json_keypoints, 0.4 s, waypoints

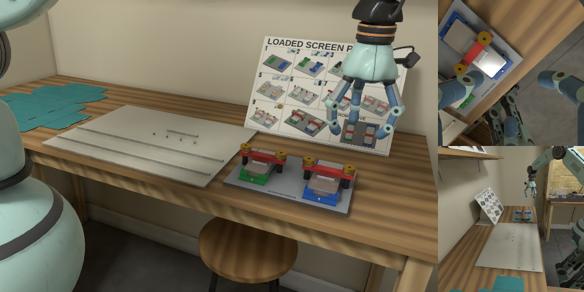R 374 -476 188, 1 0 -100, -97 -23 -1, 70, tips 0 -43 147, 37 21 147, -37 21 147. Base. Camera -289 -496 424, 83 37 -42, 42 -91 3
{"arm": {"points": [372.4, -476.2, 307.5, 417.5, -466.2, 188.0, 330.2, -486.5, 187.1], "thumb": [0.0, -43.1, 146.7], "index": [36.9, 21.3, 146.8], "middle": [-37.1, 21.2, 146.5]}, "base": [0.0, 0.0, 0.000]}

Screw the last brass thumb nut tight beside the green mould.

{"arm": {"points": [356.3, -476.5, 318.5, 400.2, -466.1, 198.7, 313.6, -486.4, 198.2], "thumb": [0.0, -42.8, 146.4], "index": [36.6, 20.7, 146.5], "middle": [-36.4, 21.5, 146.4]}, "base": [-0.3, 0.2, 0.000]}
